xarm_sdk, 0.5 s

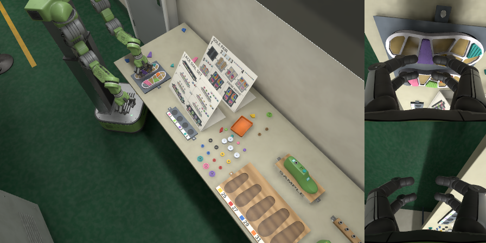R 370 -435 68, 17 -10 -98, 49 87 0, 37, tips 18 -27 131, 18 26 131, -18 26 131, -18 -26 131. L 402 -112 38, 15 -13 -98, 66 75 0, 25, tips 18 20 131, 18 -21 131, -18 -21 131, -18 20 131. Base. Camera 996 -1274 1593, -15 46 -88, 98 17 -8
right.set_servo_cartesian([369.9, -434.7, 67.6, -179.9, 11.6, 150.6])
right.set_gripper_position(250)
right.move_thumb(18.4, -26.7, 131.1)
right.move_index(18.4, 26.3, 130.8)
right.move_middle(-18.4, 25.9, 130.6)
right.move_ring(-18.4, -26.0, 130.6)
left.set_servo_cartesian([402.1, -112.1, 37.7, -180.0, 11.2, 138.5])
left.set_gripper_position(171)
left.move_thumb(18.4, 20.4, 131.1)
left.move_index(18.4, -20.9, 130.6)
left.move_middle(-18.4, -20.7, 130.7)
left.move_ring(-18.4, 20.4, 131.0)
base.move(0.0, 0.0, 0.0)

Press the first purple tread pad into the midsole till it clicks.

right.set_servo_cartesian([369.8, -434.7, 67.6, -179.9, 11.6, 150.6])
right.set_gripper_position(247)
right.move_thumb(18.4, -26.6, 131.1)
right.move_index(18.4, 25.6, 130.8)
right.move_middle(-18.4, 25.6, 130.2)
right.move_ring(-18.4, -25.5, 130.3)
left.set_servo_cartesian([403.4, -113.5, 37.3, -180.0, 11.3, 138.5])
left.set_gripper_position(70)
left.move_thumb(18.4, 14.0, 131.1)
left.move_index(18.4, -11.5, 130.6)
left.move_middle(-18.4, -11.2, 130.7)
left.move_ring(-18.4, 10.0, 131.0)
